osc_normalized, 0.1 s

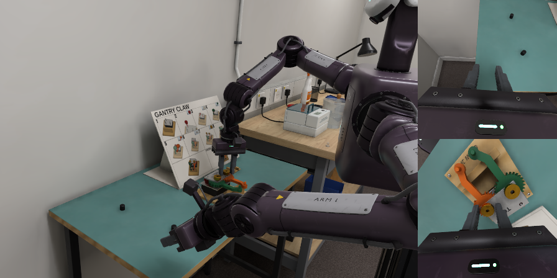R 477 -144 85, 0 0 -100, 81 59 0, 32. L 483 319 115, 71 -27 -65, -36 -93 0, 32. Base. Camera 229 920 604, 27 -90 -35, -95 -31 6

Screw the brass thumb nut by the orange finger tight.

[0.000, 0.000, 0.000, 0.000, 0.001, 0.008, 0.75, 0.000, 0.000, 0.000, 0.000, 0.000, 0.000, 0.42, 0.000, 0.000, 0.000]
